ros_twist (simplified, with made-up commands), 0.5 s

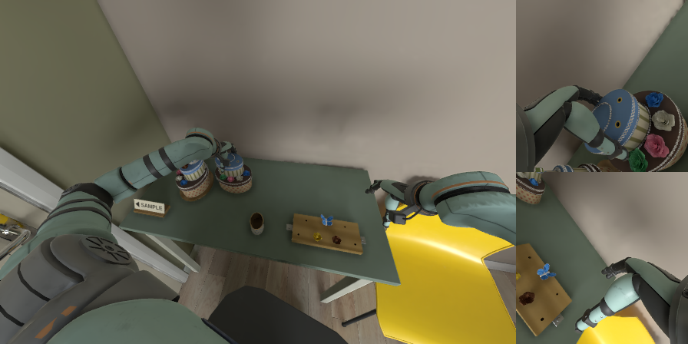R 471 -114 174, 1 0 -100, 90 43 1, 81, tips 13 -11 103, 18 88 105, 3 89 106. L 500 384 121, 9 7 -99, -99 -11 -10, 81, tips 12 11 103, 20 -89 104, 5 -90 105. Base. Head 27 42. Camera 126 39 581, 59 34 -74, 45 -89 -5

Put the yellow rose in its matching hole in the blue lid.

right_twist: {linear: {x: 0.000, y: 0.000, z: 0.000}, angular: {x: 0.00, y: 0.00, z: 0.00}}
right_gripper: {position: 0.081}
right_thumb: {thumb_x: 0.000, thumb_y: 0.000, thumb_z: 0.000}
right_index: {index_x: 0.000, index_y: 0.000, index_z: 0.000}
right_middle: {middle_x: 0.000, middle_y: 0.000, middle_z: 0.000}
left_twist: {linear: {x: 0.001, y: -0.001, z: 0.045}, angular: {x: 0.00, y: 0.00, z: 0.00}}
left_gripper: {position: 0.081}
left_thumb: {thumb_x: 0.000, thumb_y: 0.000, thumb_z: 0.000}
left_index: {index_x: 0.000, index_y: 0.000, index_z: 0.000}
left_middle: {middle_x: 0.000, middle_y: 0.000, middle_z: 0.000}
cmd_vel: {linear: {x: 0.000, y: 0.000}, angular: {z: 0.000}}
head: {pan: 0.00, tilt: 0.00}
